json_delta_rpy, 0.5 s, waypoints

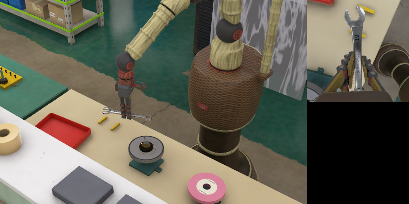R 600 -138 105, 0 0 -100, -90 -44 0, 18. Camera 1714 1014 1431, -59 -52 -62, -67 74 0

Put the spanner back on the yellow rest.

{"arm": {"position": {"x": 26.9, "y": -90.0, "z": -60.0}, "rotation": {"roll": -0.1, "pitch": -0.2, "yaw": -19.2}, "grip": 0.00}}
